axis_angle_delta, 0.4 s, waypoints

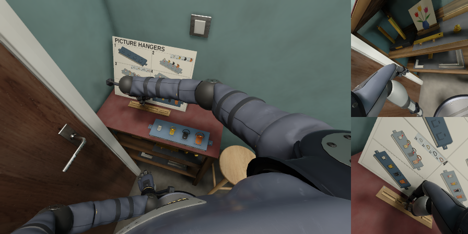R 633 -48 908, -10 8 -99, 77 -63 -13, 0, tips 15 40 125, 16 54 126, 6 43 71, -10 41 63, -22 39 57. L 291 45 641, 0 0 -100, -100 0 0, 96, tips 15 12 123, 21 -106 124, 4 -106 125, -13 -107 122, -28 -104 102. Base. Head -22 57. Camera 115 -25 1535, 50 -20 -84, -37 -93 0

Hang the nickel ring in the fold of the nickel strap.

right position: -8.2 -2.3 3.1; rotation: 0.57 0.82 -0.08 27.4; gripper: 0.1; thumb: 0.0 0.4 -0.1; index: 0.0 -0.4 -0.1; middle: 0.0 0.0 0.0; ring: 0.0 0.0 0.0; little: 0.0 0.0 0.0
left position: 0.0 0.0 0.0
base: 0.0 0.0 0.0
head: 0.1 -0.1
